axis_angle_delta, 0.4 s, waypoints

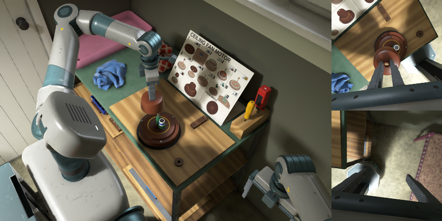R 448 -336 245, 0 0 -100, 0 -100 0, 128. L 470 268 238, 0 1 -100, -47 -88 -1, 21. Base. Camera 27 -390 1075, 40 51 -76, 79 -62 0

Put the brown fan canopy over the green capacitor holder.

right position: 0.0 0.0 0.0; rotation: 0.70 -0.71 -0.05 0.1
left position: 0.6 -3.5 -0.9; rotation: -0.99 -0.12 -0.02 0.4; gripper: 1.1
